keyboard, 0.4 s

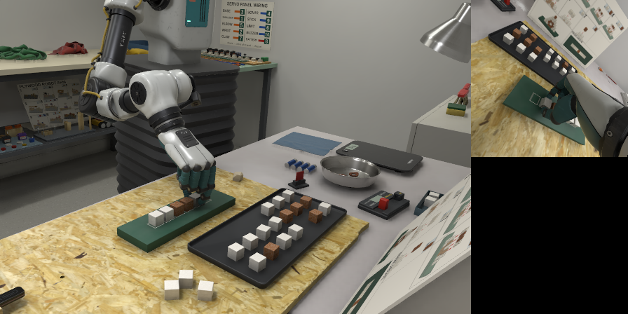R -58 351 707, 0 100 0, 80 0 -60, 10, tips 15 28 124, 16 63 125, 7 45 63, -10 43 56, -22 42 51. Base. Camera 399, 2 35 94, 100 -6 0

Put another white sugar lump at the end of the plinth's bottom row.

> d3 r19 z4 index -1 2 0 middle 0 -1 6 ring 0 -1 3 little 0 -1 3
